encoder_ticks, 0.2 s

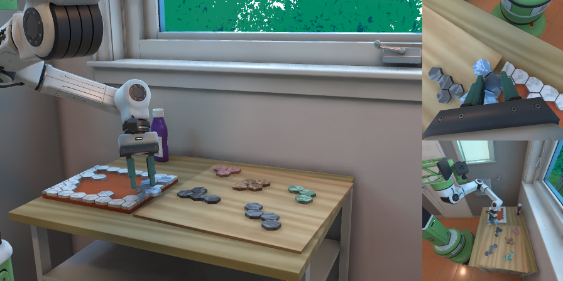R joints -59 80 119 108 -98 -72 -73, 613 -19 62, -39 -21 -90, -46 89 0, 37. Torso joints 375. Base. Camera -498 -452 496, 94 22 -27, 22 -98 -2
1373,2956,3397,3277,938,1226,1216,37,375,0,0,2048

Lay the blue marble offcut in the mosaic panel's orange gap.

1396,2968,3394,3251,937,1185,1317,25,375,0,0,2048
